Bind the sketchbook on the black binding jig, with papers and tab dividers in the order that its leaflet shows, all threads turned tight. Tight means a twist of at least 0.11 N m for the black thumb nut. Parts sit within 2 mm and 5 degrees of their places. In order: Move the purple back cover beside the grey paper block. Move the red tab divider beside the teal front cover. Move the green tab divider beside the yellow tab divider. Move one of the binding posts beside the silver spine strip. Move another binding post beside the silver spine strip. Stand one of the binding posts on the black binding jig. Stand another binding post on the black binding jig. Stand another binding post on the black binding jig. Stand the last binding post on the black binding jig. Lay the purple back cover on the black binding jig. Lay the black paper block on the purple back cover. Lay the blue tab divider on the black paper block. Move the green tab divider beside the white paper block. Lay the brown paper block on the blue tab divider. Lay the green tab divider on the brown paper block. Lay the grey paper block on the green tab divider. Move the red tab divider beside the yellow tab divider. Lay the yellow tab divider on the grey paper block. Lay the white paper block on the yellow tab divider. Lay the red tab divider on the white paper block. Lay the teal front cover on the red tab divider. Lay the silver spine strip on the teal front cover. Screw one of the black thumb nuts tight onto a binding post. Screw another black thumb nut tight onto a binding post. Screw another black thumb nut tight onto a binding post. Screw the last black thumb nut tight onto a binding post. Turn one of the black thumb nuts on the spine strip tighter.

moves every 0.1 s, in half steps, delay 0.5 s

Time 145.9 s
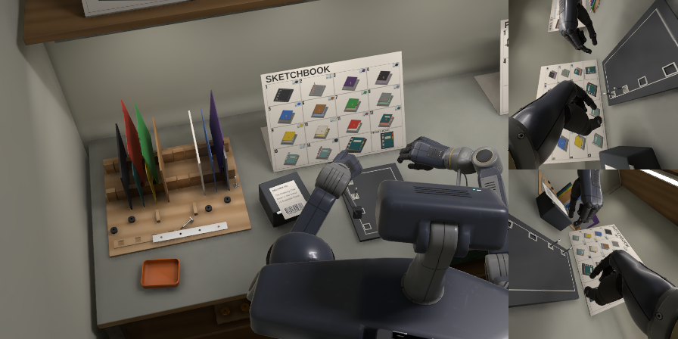C550 R595829523469583547415454525009t515530624i515564626m506544574r490540566l479539560e632807420 L540824511468583545423504436007t515469624i515437625m506457574r490460566l479461559e495824423

L399506522499466504500
L401512523499468504500
L402516521500468502500
L403518521500470502500
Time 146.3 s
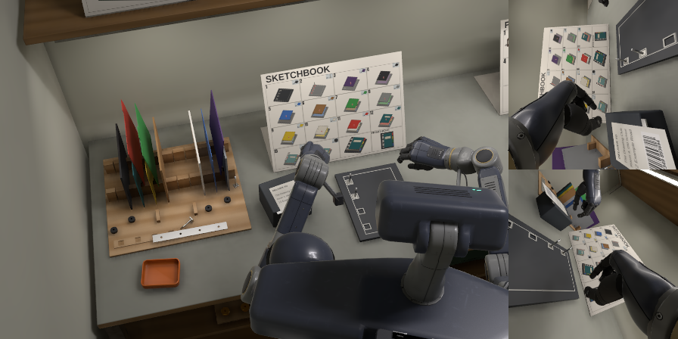C550 R595829523469583547415454525009t515530624i515564626m506544574r490540566l479539560e632807420 L517821516457583535441503419007t515469624i515437625m506457574r490460566l479461559e491822423

L418524517500478502500e483490505
L433526514500488502500
L452522509
L469518505
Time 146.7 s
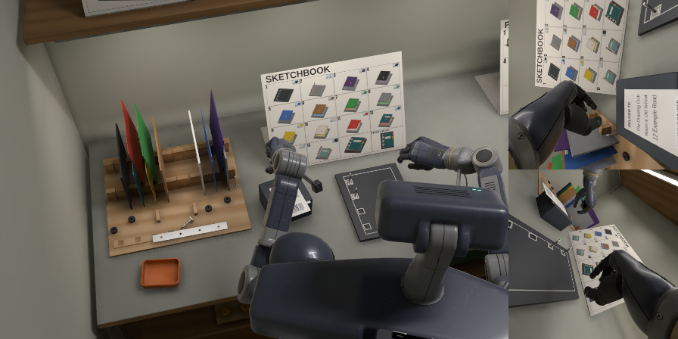C550 R595829523469583547415454525009t515530624i515564626m506544574r490540566l479539560e632807420 L494824521448582522463501407007t515469624i515437625m506457574r490460566l479461559e489821425

L486510500
hold
L502498498
hold
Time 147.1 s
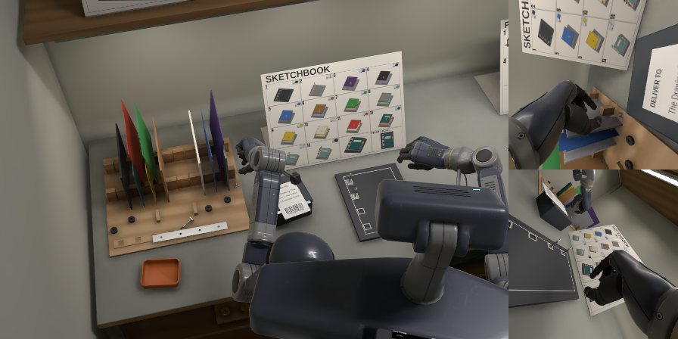C550 R595829523469583547415454525009t515530624i515564626m506544574r490540566l479539560e632807420 L477829525444582513477499403007t515469624i515437625m506457574r490460566l479461559e486819425

hold
hold
hold
hold
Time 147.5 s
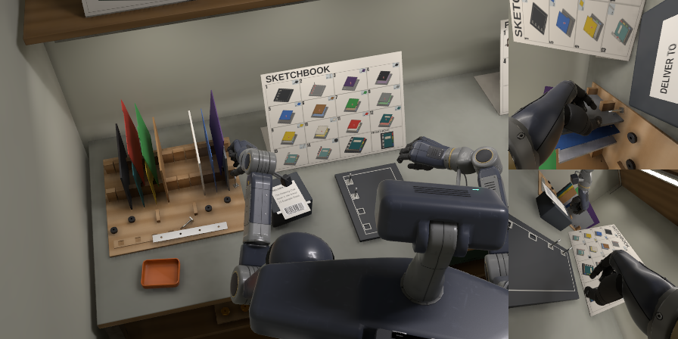C550 R595829523469583547415454525009t515530624i515564626m506544574r490540566l479539560e632807420 L474831526444582513476500403007t515469624i515437625m506457574r490460566l479461559e485820424

L502496498
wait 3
L501508496
L501518496
L501528496
L501532496
L501534496
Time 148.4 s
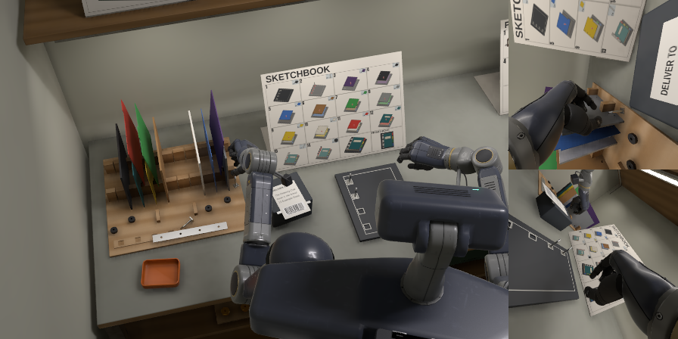C550 R595829523469583547415454525009t515530624i515564626m506544574r490540566l479539560e632807420 L474831526444582514476500403007t515469624i515437625m506457574r490460566l479461559e485820424

L500532498
L500528498
L502520498
L501510496
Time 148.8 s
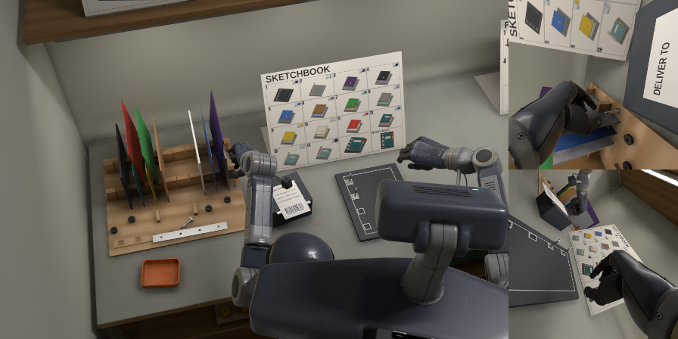C550 R595829523469583547415454525009t515530624i515564626m506544574r490540566l479539560e632807420 L474836525444582513476500403007t515469624i515437625m506457574r490460566l479461559e487821422

hold
hold
hold
Lt500498500i501503500
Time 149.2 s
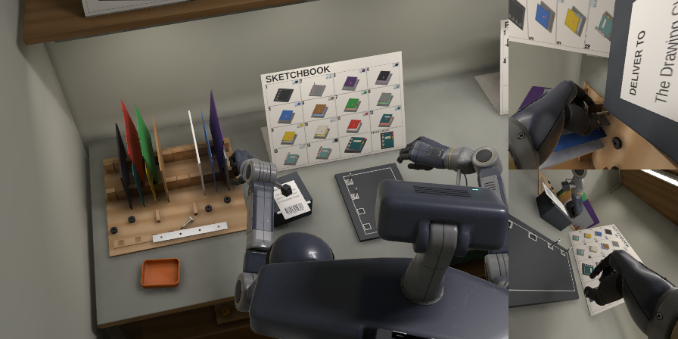C550 R595829523469583547415454525009t515530624i515564626m506544574r490540566l479539560e632807420 L474843525444582513476500403007t515469624i515437625m506457574r490460566l479461559e488823420

L502498500t500497500
Li500503500
Li500502499
Lt500494499i500507498m500500497r500500497l500500498
Lt500501500i500501500m500500501r499500500l500501500
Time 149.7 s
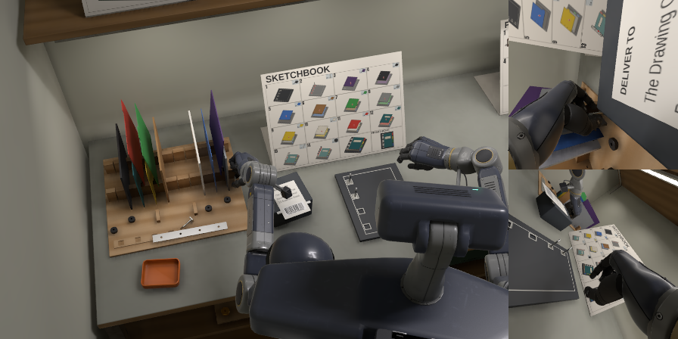C550 R595829523469583547415454525009t515530624i515564626m506544574r490540566l479539560e632807420 L474844525444582514476500403007t515469624i515438625m506457574r490460566l479461559e488823420

Lt500497499i500503499m500500499r500500499l500500499
Lt501494498i501506498m500500497r500500497l500500498
Lm500500497r500500497l501500497
Lm500500497r500500497l501499497
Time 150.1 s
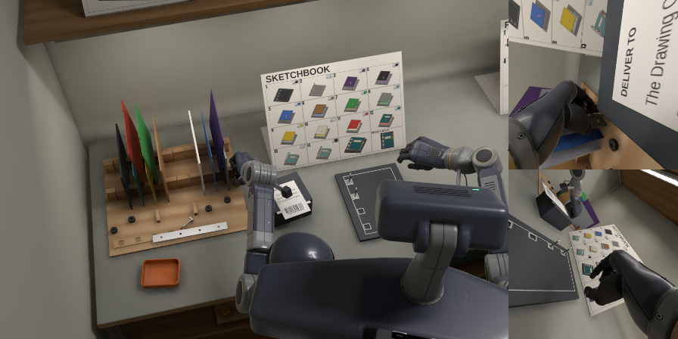C550 R595829523469583547415454525009t515530624i515564626m506544574r490540566l479539560e632807420 L474844526444582513476500403001t515465624i516442624m506456574r490460566l479461559e488823420

Lt500495499m500500497r500500497l501499498
Ll500500498
Lm500500497r500500497l500500498
Li501505499m500500497l500500498
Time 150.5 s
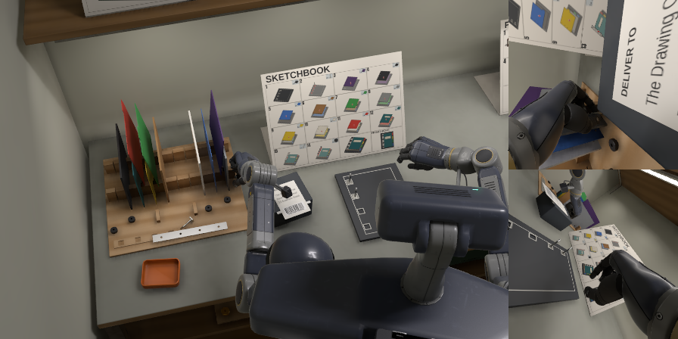C550 R595829523469583547415454525009t515530624i515564626m506544574r490540566l479539560e632807420 L474844526444582514476500403000t516462623i517446624m506456571r490460563l479461557e488823420

L500498498t501494498m500500497r500499497l500499498
Lm500500497
Lt501493498i501506498m500500497l500499499
Lm500499498r500499499l500499499
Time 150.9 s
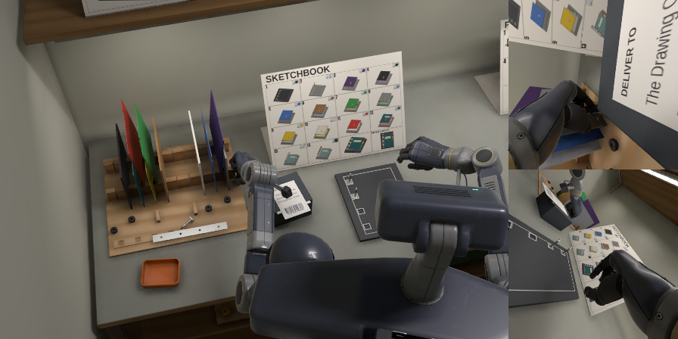C550 R595829523469583547415454525009t515530624i515564626m506544574r490540566l479539560e632807420 L474844526444582514476500403000t515462623i517446624m506456568r490460560l479460554e488823420

hold
Lr499499499
hold
hold
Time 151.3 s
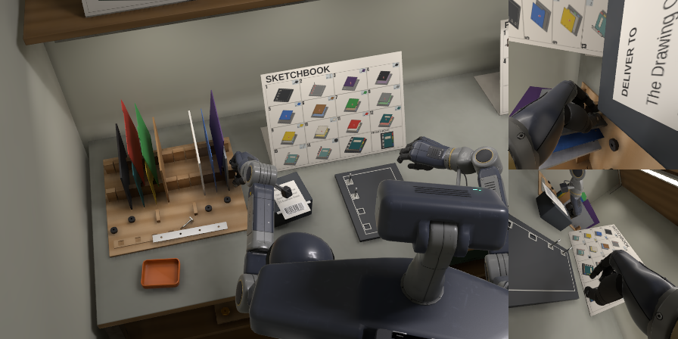C550 R595829523469583547415454525009t515530624i515564626m506544574r490540566l479539560e632807420 L474844526444582514476500403000t515462623i517446624m506456564r490459557l478459552e488823420

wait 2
L500484498
L500464498
L505440497
L511426494
L537424486498504502500
L562426477496508501500e493484529
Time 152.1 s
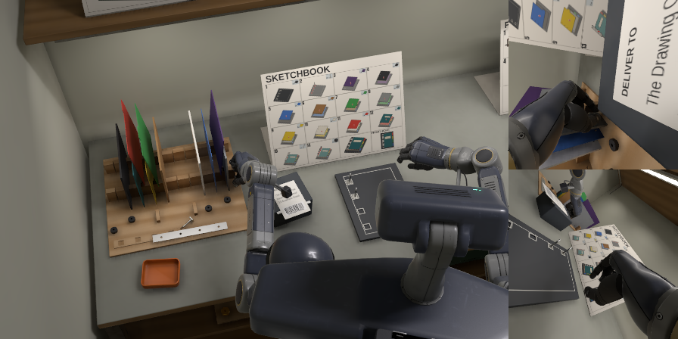C550 R595829523469583547415454525009t515530624i515564626m506544574r490540566l479539560e632807420 L474844525444582513476500403000t516462623i517446624m506455563r490458556l478458551e488822420

L579432472493510503500e497482532
L586438469493510503500
L592450468493512503500
L596466467493512503500
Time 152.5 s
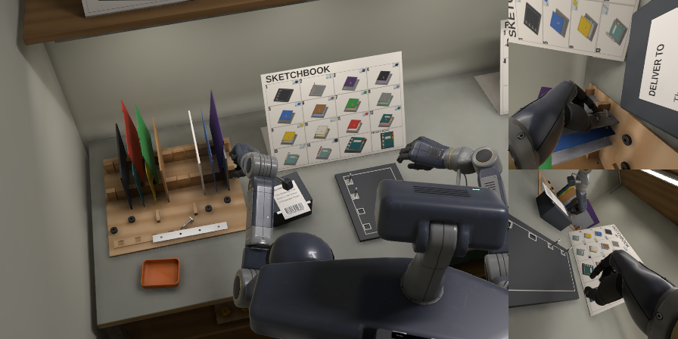C550 R595829523469583547415454525009t515530624i515564626m506544574r490540566l479539560e632807420 L476830525444582514476500403000t516462623i517446624m506455563r490458556l478458551e487820425

L601484465491512503500
L603502464492512501500
L601516463494514501500
L599524463493514503500e529502509
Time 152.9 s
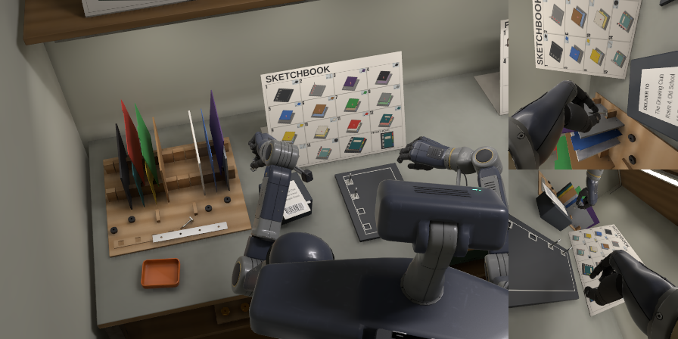C550 R595829523469583547415454525009t515530624i515564626m506544574r490540566l479539560e632807420 L493816519444581515468496405000t516462623i517446624m506455563r490458556l478458551e488817431

L599528465491512503500e530498513
L598526467491512503500e534498514
L599526465493514503500e539498512
L599526465494514501500e541496513
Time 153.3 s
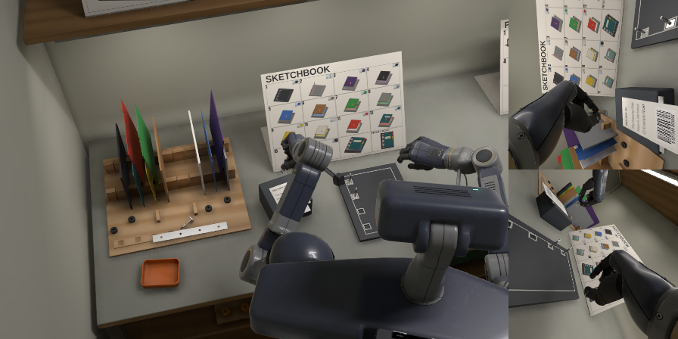C550 R595829523469583547415454525009t515530624i515564626m506544574r490540566l479539560e632807420 L515814512444581516459490409000t516462623i517446624m506455563r490458556l478458551e494817434

L599528465494512501500e542494515
L594528466494512501500
L579536474494510501500
L559544487496508501500
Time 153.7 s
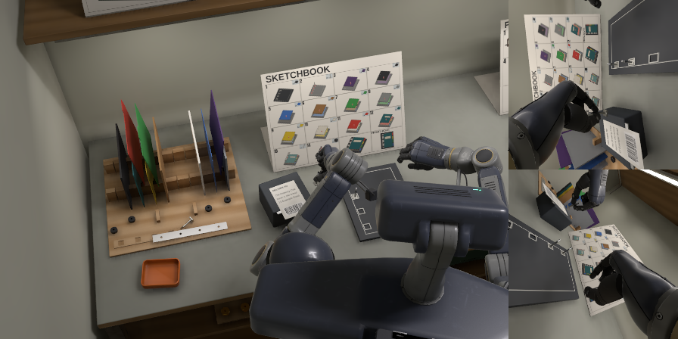C550 R595829523469583547415454525009t515530624i515564626m506544574r490540566l479539560e632807420 L537820504443581517451484415000t516462623i517446624m506455563r490458556l478458551e502817437

L531548499
L507546507
L498540510500502498500
L497532508
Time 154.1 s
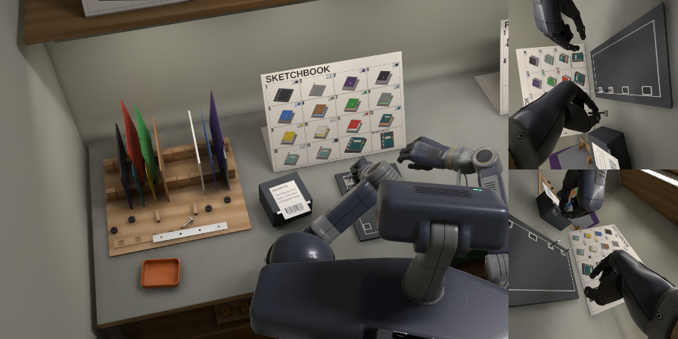C550 R596829523469583547415454525009t515530624i515564626m506544574r490540566l479539560e632807420 L558827497444581519443479421000t516462623i517446624m506455563r490458556l478458551e511816439

L497518504
hold
hold
hold
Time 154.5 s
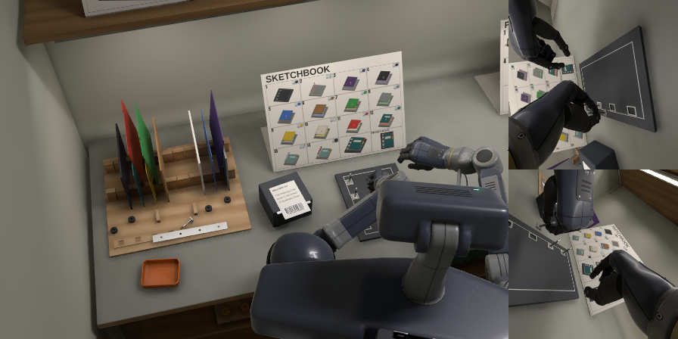C550 R596829523469583547415454525009t515530624i515564626m506544574r490540566l479539560e632807420 L564838498444580519441477422000t516462623i517446624m506455563r490458556l478458551e512817437

hold
Lt502494498i501507497r500499500
hold
L498498498
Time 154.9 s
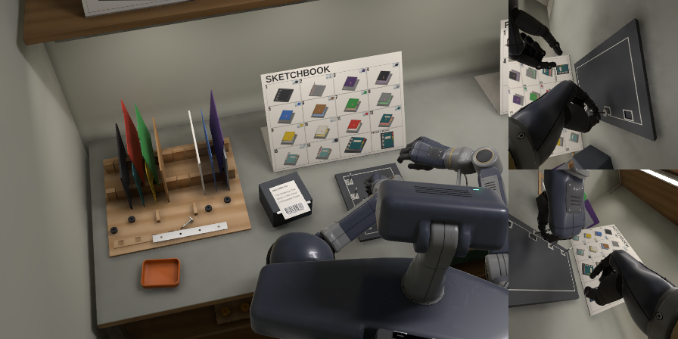C550 R596829523469583547415454525009t515530624i515564626m506544574r490540566l479539560e632807420 L564841499444581520440478423000t516462623i517446624m506455563r490458556l478458551e511818436

hold
hold
hold
L498504498502504498500
L498508498504510499500
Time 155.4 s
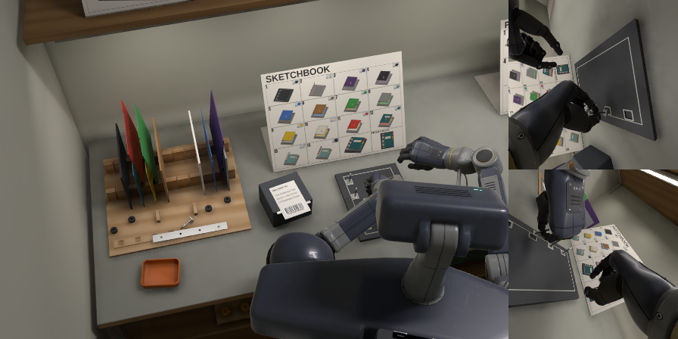C550 R596829523469583547415454525009t515530624i515564626m506544574r490540566l479539560e632807420 L564841499444581520440478423000t516462623i517447624m506455563r490457556l478458551e511818436

L498506498504508499500
L500504498
L502502500
L502502502
L502500502
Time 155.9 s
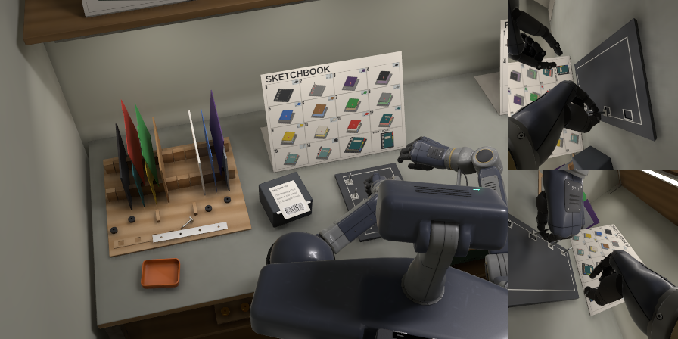C550 R596829523469583547415454525009t515530624i515564626m506544574r490540566l479539560e632807420 L564842499445581523438479425000t516462623i517447624m506455563r490457556l478458551e510819434

L502500502
hold
L498502498502500498500
L497504493511500494500
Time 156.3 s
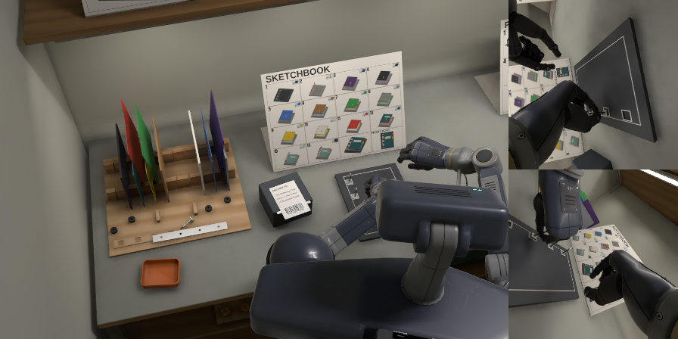C550 R596829523469583547415454525009t515530624i515564626m506544574r490540566l479539560e632807420 L564843499446581524437480425000t516462623i517447624m506455563r490457556l478458551e510819433

L494502489520500487500
L492500487523500485500
L492500487523500485500
L495500491516500490500
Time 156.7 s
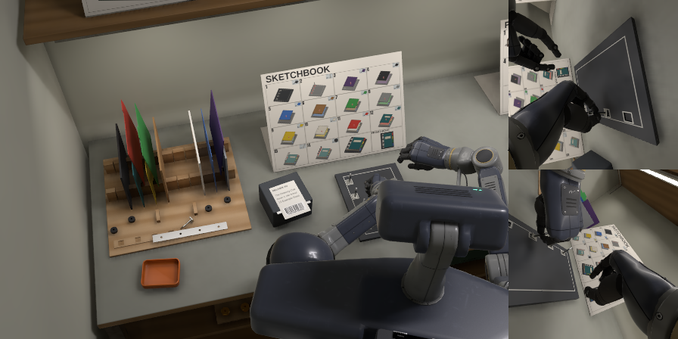C550 R596829523469583547415454525009t515530624i515564626m506544574r490540566l479539560e632807420 L564843500446581524437481425000t516462623i517447624m506455563r490457556l478458551e510820433

hold
hold
L498500500
hold
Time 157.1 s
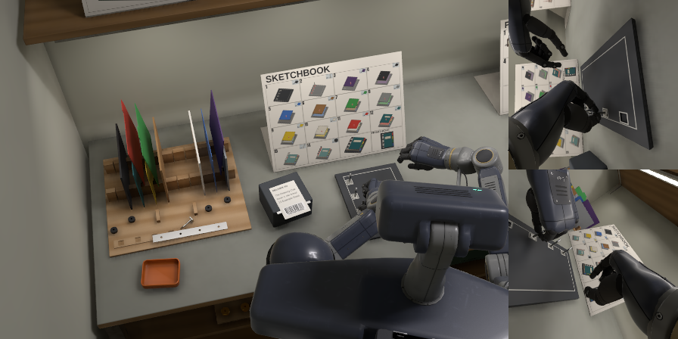C550 R595829523469583547415454524009t515530624i515564626m506544574r490540566l479539560e632807420 L563844498455581537436499423000t516462623i517447624m506455563r490457556l478458551e505825422

hold
Lt500495499i500504499
Lt500498500i500501500
Lt500501500i500499500
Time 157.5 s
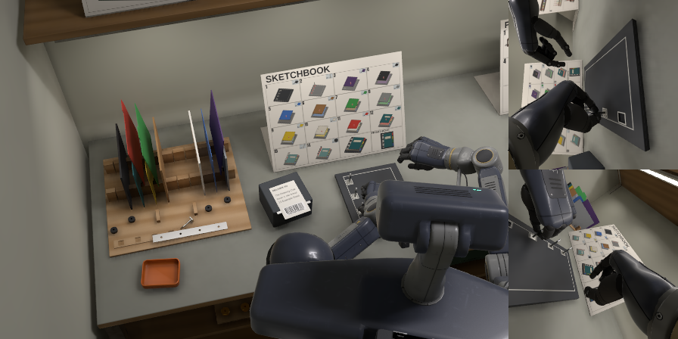C550 R596829523469583547415454525009t515530624i515564626m506544574r490540566l479539560e632807420 L563844498456581539436502423000t516462623i517447624m506455563r490457556l478458551e505826420

Lt500502500i500498500
Lt501503500i500497500
hold
Lt500502500i500497500m500500502r500501501l500501501
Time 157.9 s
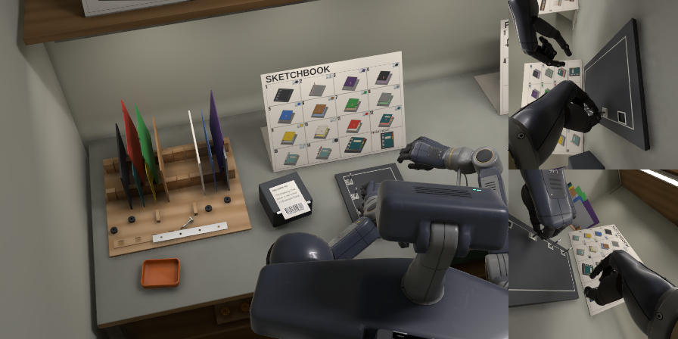C550 R596829523469583547415454525009t515530624i515564626m506544574r490540566l479539560e632807420 L563844498456581539436502423000t516462624i517446624m506455563r490457556l478458551e505826420

Lt499502500i499496500m500499504r500501504l500501504
Lt499503501i499496501m500501507l500501503
Li499496501m500501504r500501507l501501505
Lm500502505l501501504
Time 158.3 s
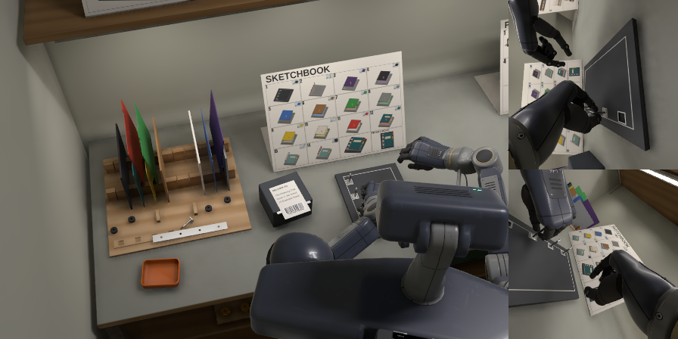C550 R596829523469583547415454525009t515530624i515564626m506544574r490540566l479539560e632807420 L563844498456581539436502423001t517465624i517444624m506455563r490457556l478458551e505826420

Lm500501504r500501505l501501504
L500496498r500500502
L503486494m500500502
L507470491m500499502r500500501l500500501e502490525
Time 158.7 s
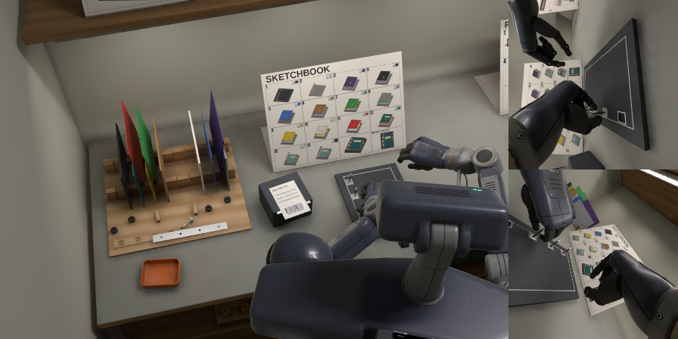C550 R596829523469583547415454525009t515530624i515564626m506544574r490540566l479539560e632807420 L563844498456581539436502423006t516468625i516439625m506456569r490459561l478460555e505826420

L514450486
L517438484
L512446486
L507460491
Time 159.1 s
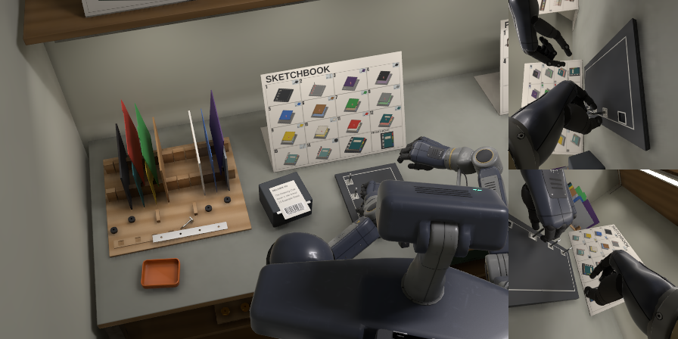C550 R596829523469583547415454525009t515530624i515564626m506544574r490540566l479539560e632807420 L563842497456581539436502423007t516469625i516438625m506457573r490460565l479461559e505826420

L503478494
hold
hold
hold
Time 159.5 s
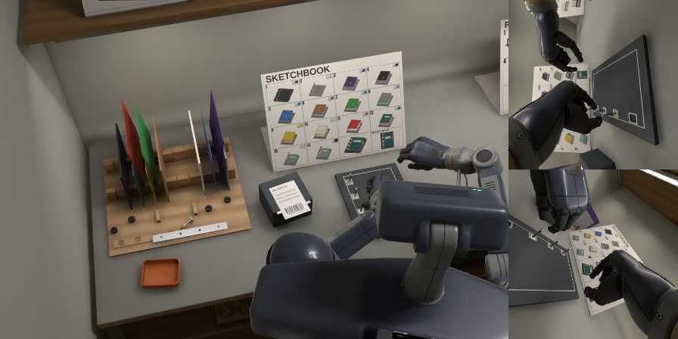C550 R596829523469583547415454525009t515530624i515564626m506544574r490540566l479539560e632807420 L566831495456581539436502424007t516469625i516438625m507456574r490460566l478461560e507823427

hold
Lt499502500i499497501
Lt499510501i499487502
Lt499525502i499472502
Lt500535499i499468499
Lt501531498i501470496
Lt501521496
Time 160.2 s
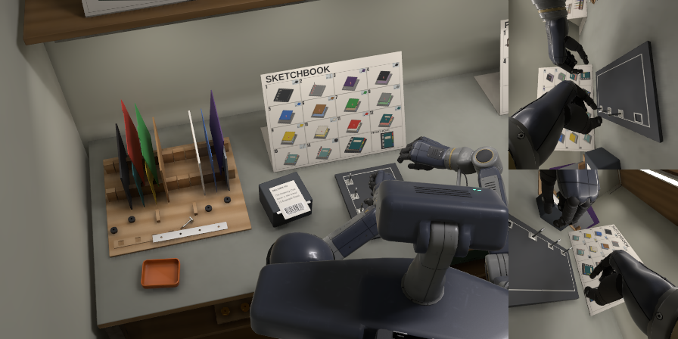C550 R596829523469583547415454525009t515530624i515564626m506544574r490540566l479539560e632807420 L567829494456581539436502423007t516469625i516438625m507456574r490460566l478461560e508822429

hold
hold
hold
hold
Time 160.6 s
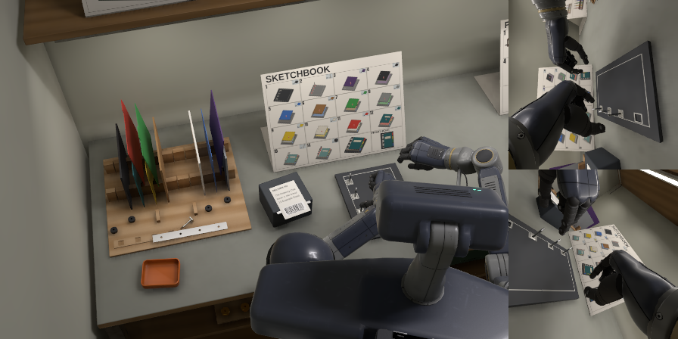C550 R596829523469583547415454525009t515530624i515564626m506544574r490540566l479539560e632807420 L567829494456581539436502423051t515497626i514407627m507456574r490460566l478461560e508822429

hold
hold
hold
hold
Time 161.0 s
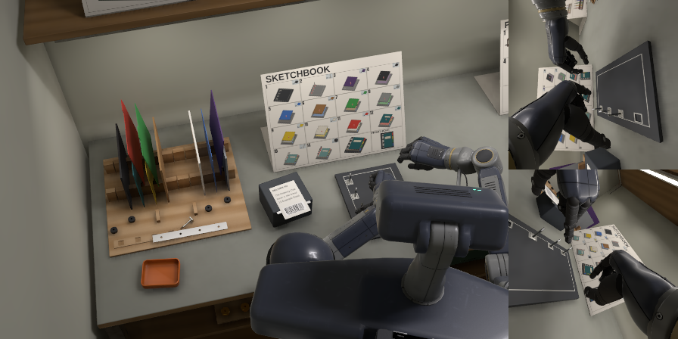C550 R596829523469583547415454525009t515530624i515564626m506544574r490540566l479539560e632807420 L567829494456581539436502423072t515512623i516394624m507456574r490460566l478461560e508822429

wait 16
L484496497501496496500t500494502i500502501
L466494499499490492500t500485502i500510502
L441490499501484484500t500484499i500511502
L421488498501478478500t499488497i499513500
L411486498500474476500t499492491i499511493
L407484499500472476500t501489485i500510489
L407486497502472476500t501491486i501511483
L407488497502474476500t501489490i501510488
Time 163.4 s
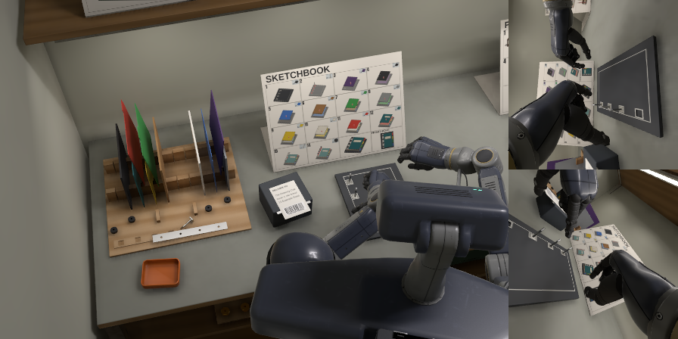C550 R596829523469583547415454525009t515530624i515564626m506544574r490540566l479539560e632807420 L560828494459584536441506419055t515499625i516403626m507456574r490460566l479461560e505824424

L407490497499474478500t501487496i501510493
L407492497499474478500t501490499i501510499
L407496497502474476500t501491500i501512500
L405498497502472476500i501510500
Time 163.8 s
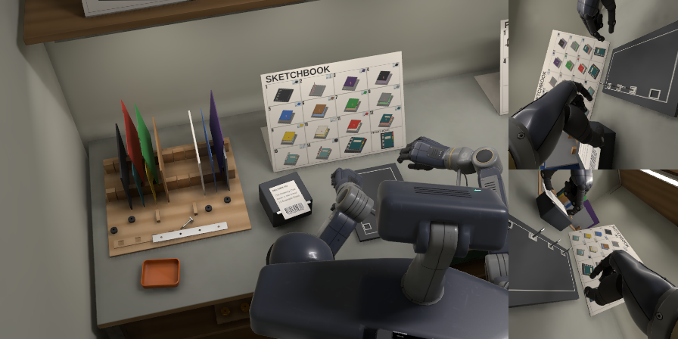C550 R595829523469583547415454524009t515530624i515564626m506544574r490540566l479539560e632807420 L540825494469591529461516409033t516486610i515419614m507456575r490460566l479461560e502829411

L405500497500472476500i501505500
L407502497500474476500t500497500i500501500
L407504497502474476500t500503499i501503499m500500499r500500499l500500499
L407508497502472476500t500501500i500502500m500501500r500501500l501500500
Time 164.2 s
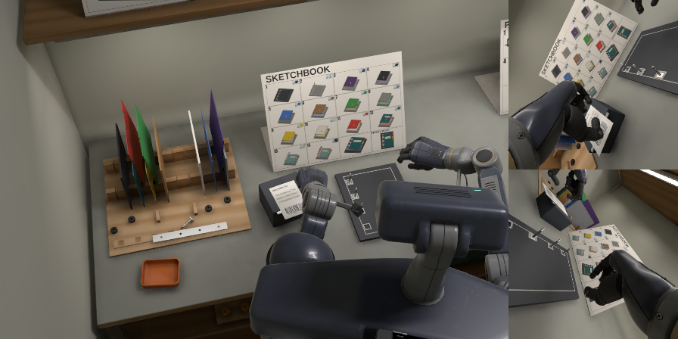C550 R595829523469583547415454524009t515530624i515564626m506544574r490540566l479539560e632807420 L520824494481595525483522404015t517474607i517432608m507456574r490460566l479461560e503831401

L407510497500472476500t500501499i500501499r500501500e486498502
L407508497502474476500t500497499i500502499m500500499r500500499l500500499e481496507
L406510495502474476500t500498500i500501500m499500500r500499500l500500501
L408510495500474476500t500498500i500502500m500500499r500499499l500500499
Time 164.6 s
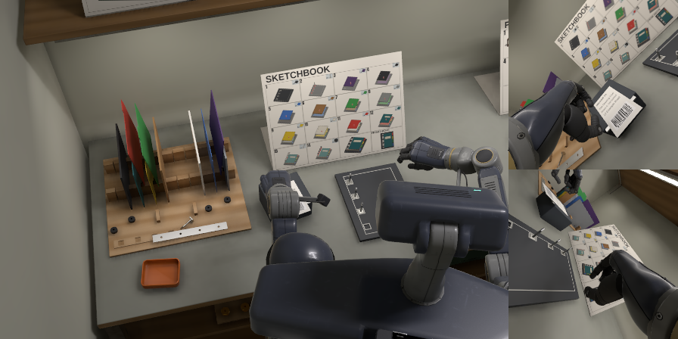C550 R595829523469583547415454525009t515530624i515564626m506544574r490540566l479539560e632807420 L500824494495597522508523403008t517470607i518437608m507456574r490460566l478461559e504831398

L408508495500472476500t500498501i500499501m500500501r500500501l500500501
L408510495502472476500
L408510495502474476500
L408510495502474476500
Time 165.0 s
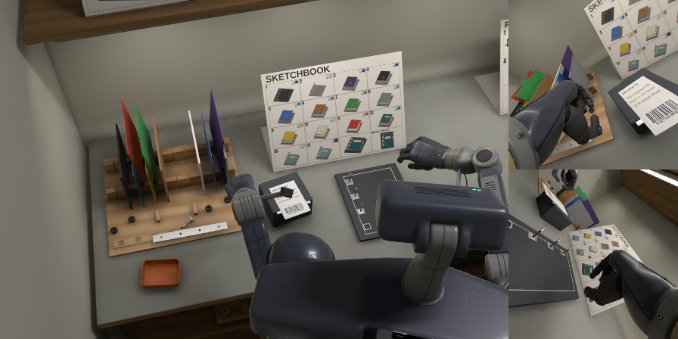C550 R595829523469583547415454524009t515530624i515564626m506544574r490540566l479539560e632807420 L479827494509597523531519407006t517469606i518440607m506457574r490460565l479461559e501831399

L408510493500474476500
L412514494499474478500
L436530496501480484500
L462546496502488490500
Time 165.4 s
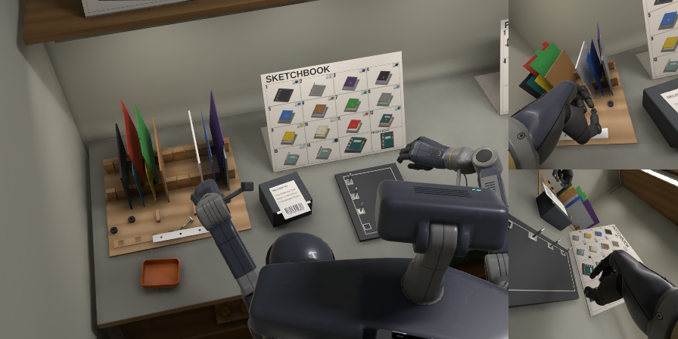C550 R595829523469583547415454525009t515530624i515564626m506544574r490540566l479539560e632807420 L459829493523594527553511416005t517467607i518439608m506457574r490460566l478461560e495829404

L482546497501494496500
L496534497
L502518498
hold
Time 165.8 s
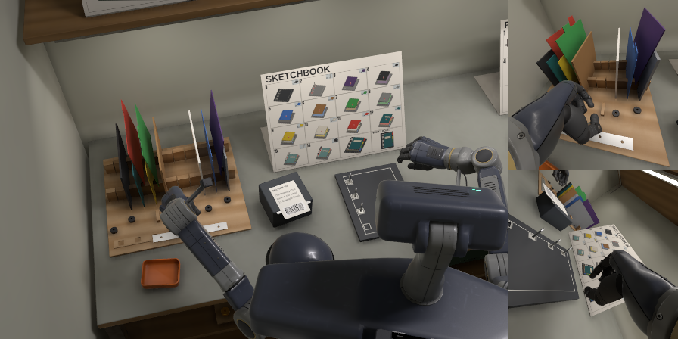C550 R595829523469583547415454525009t515530624i515564626m506544574r490540566l479539560e632807420 L441834493533589532568501427005t517467607i518439608m506457574r490460566l478461560e489826408

hold
hold
hold
hold
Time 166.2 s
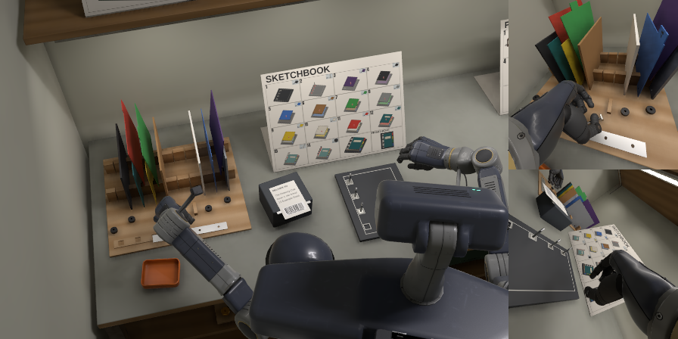C550 R595829523469583547415454525009t515530624i515564626m506544574r490540566l479539560e632807420 L439842493534588533570500428005t517467607i518439608m506457574r490460566l478461560e490827407

hold
hold
L502498498
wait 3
L503508496
L503520496e504504488
L503530496
L502532498
L502530498
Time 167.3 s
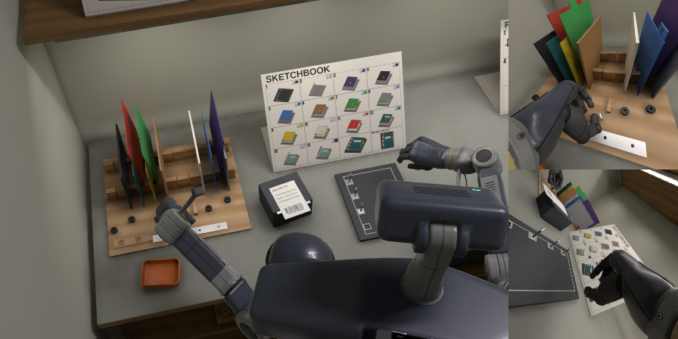C550 R595829523469583547415454525009t515530624i515564626m506544574r490540566l479539560e632806420 L439842493534588533570500428005t517467607i518439608m506457574r490460566l478461560e490827407

L500524498
L500512498
hold
hold
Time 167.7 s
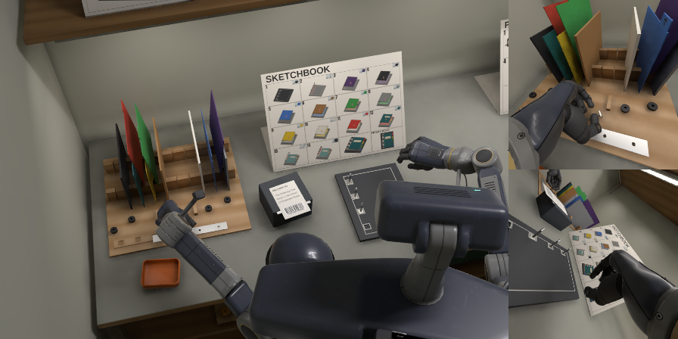C550 R595829523469583547415454525009t515530624i515564626m506544574r490540566l479539560e632807420 L439847493534588533570500428005t517467607i518439608m506457574r490460566l478461560e492828405

hold
L503500496
hold
L500500498
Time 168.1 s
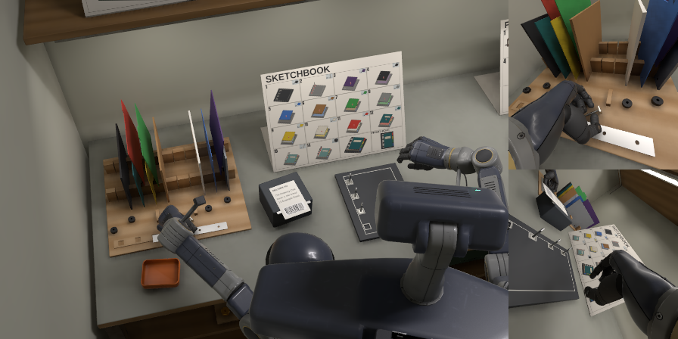C550 R595829523469583547415454525009t515530624i515564626m506544574r490540566l479539560e632807420 L439851493534588533570500428005t517467607i518439608m506457574r490460566l478461560e493828404

Lt500501500
hold
hold
Lt500501500
hold
L502500498
L502502498
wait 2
L498500502t499501501
L495498503
L493498507
L493500507
L495500503
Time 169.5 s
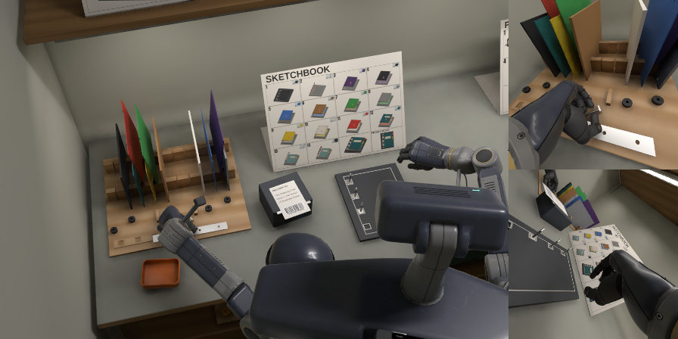C550 R595829523469583547415454524009t515530624i515564626m506544574r490540566l479539560e632807420 L439852493534588533570500428004t518467606i518439608m506457574r490460566l478461560e493828404

hold
hold
hold
hold
